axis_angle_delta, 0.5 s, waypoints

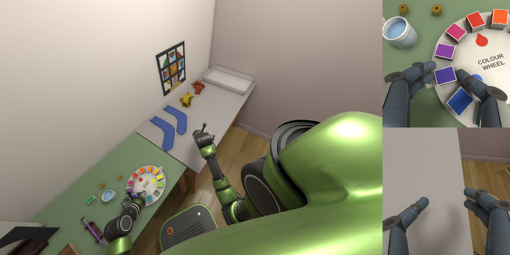R 501 -349 881, 25 -66 -71, -83 -53 19, 60, tips 0 -39 146, 12 38 147, -12 38 147. L 355 198 817, 57 25 -78, 17 -97 -18, 35, tips 0 25 145, 12 -25 146, -12 -28 147. Base. Camera 99 -33 1611, 55 -27 -79, -43 -90 0

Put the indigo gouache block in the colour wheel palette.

right position: 0.0 0.0 0.0; gripper: 5.9; thumb: 0.0 0.0 0.0; index: 0.0 0.0 -0.1; middle: 0.0 0.0 0.0
left position: 0.0 0.1 0.0; rotation: 0.25 0.96 0.14 0.3; gripper: 6.9; thumb: 0.0 2.3 0.0; index: 0.0 -1.2 0.0; middle: 0.0 -1.1 -0.1
base: 0.0 0.0 0.0
